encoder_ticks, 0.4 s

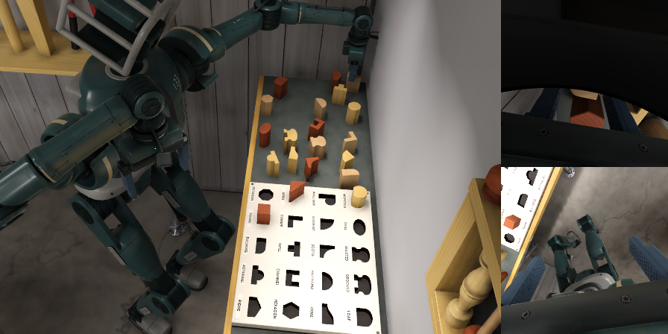R joints 148 54 -102 115 -43 108 -95, 290 -219 367, 0 0 -100, -35 -94 0, 110. L joints 87 82 -91 53 92 -86 -8, 369 693 72, 0 0 -100, 35 -94 0, 52. Torso joints 348. Base. Camera 783 -690 1124, -34 58 -74, 86 51 1
3737,2658,888,3352,1555,3273,967,110,3037,2976,1008,2654,3099,1070,1955,52,348,0,0,2048

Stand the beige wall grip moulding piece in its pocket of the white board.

3737,2658,888,3352,1555,3273,967,110,2999,2971,999,2646,3123,1111,1951,52,348,0,0,2048
